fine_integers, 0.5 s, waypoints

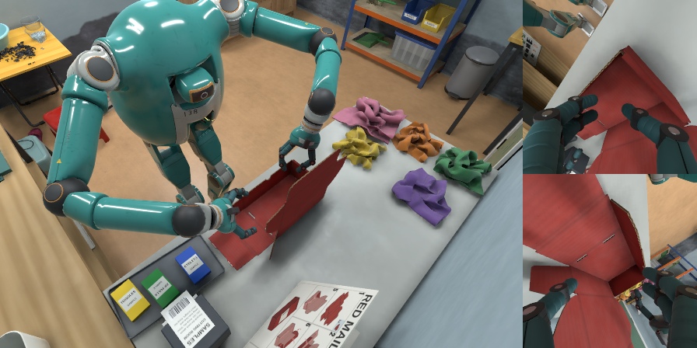R 504 -143 891, 2 71 -70, -83 41 38, 88, tips 0 -53 146, 12 52 147, -12 52 147. L 490 74 895, -4 -34 -94, 78 57 -24, 31, tips 0 24 145, 12 -24 146, -12 -24 146. Base. Camera 823 -435 1633, -41 45 -79, 72 69 2
50371,-14263,89095,-12072,22938,9417,8776,0,-5296,14629,1151,5170,14698,-1152,5209,14701,49003,7413,89511,13083,26864,-4984,3109,0,2449,14520,1152,-2384,14626,-1151,-2354,14635,0,0,0

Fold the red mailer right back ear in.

58972,-16730,84572,-15110,20781,9307,9903,0,-5902,14529,1151,5745,14610,-1151,5754,14630,45809,4192,89390,19499,22092,-3338,3128,0,2460,14517,1151,-2326,14615,-1151,-2334,14627,2,3,0
